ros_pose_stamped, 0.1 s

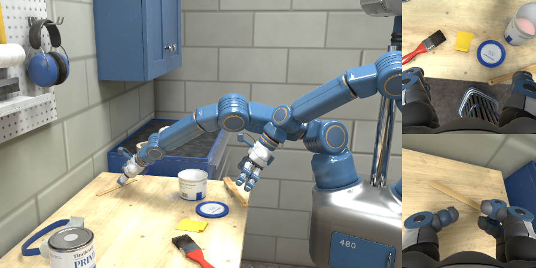R 297 -848 66, -1 -75 -66, -92 -25 30, 30, tips 0 -27 108, 15 26 109, -15 25 110. L 292 -352 173, 28 -50 -82, -87 -48 0, 115, tips 0 79 111, 15 -78 113, -15 -78 113. Camera 1312 128 616, -82 -51 -27, -53 85 0
right_pose: {position: {x: 0.2972, y: -0.8480, z: 0.0656}, orientation: {x: 0.758, y: -0.506, z: 0.223, w: 0.346}}
right_gripper: {position: 0.0298}
right_thumb: {thumb_x: 0.0000, thumb_y: -0.0270, thumb_z: 0.1079}
right_index: {index_x: 0.0155, index_y: 0.0256, index_z: 0.1095}
right_middle: {middle_x: -0.0153, middle_y: 0.0253, middle_z: 0.1096}
left_pose: {position: {x: 0.2919, y: -0.3517, z: 0.1733}, orientation: {x: 0.822, y: -0.485, z: 0.259, w: 0.152}}
left_gripper: {position: 0.1146}
left_thumb: {thumb_x: 0.0000, thumb_y: 0.0791, thumb_z: 0.1108}
left_index: {index_x: 0.0153, index_y: -0.0781, index_z: 0.1131}
left_middle: {middle_x: -0.0153, middle_y: -0.0781, middle_z: 0.1130}

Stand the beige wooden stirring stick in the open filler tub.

right_pose: {position: {x: 0.3003, y: -0.8514, z: 0.0680}, orientation: {x: 0.730, y: -0.530, z: 0.235, w: 0.363}}
right_gripper: {position: 0.0296}
right_thumb: {thumb_x: 0.0000, thumb_y: -0.0268, thumb_z: 0.1078}
right_index: {index_x: 0.0155, index_y: 0.0249, index_z: 0.1087}
right_middle: {middle_x: -0.0153, middle_y: 0.0252, middle_z: 0.1097}
left_pose: {position: {x: 0.2919, y: -0.3517, z: 0.1732}, orientation: {x: 0.821, y: -0.485, z: 0.259, w: 0.152}}
left_gripper: {position: 0.1140}
left_thumb: {thumb_x: 0.0000, thumb_y: 0.0796, thumb_z: 0.1102}
left_index: {index_x: 0.0155, index_y: -0.0785, index_z: 0.1127}
left_middle: {middle_x: -0.0153, middle_y: -0.0782, middle_z: 0.1129}
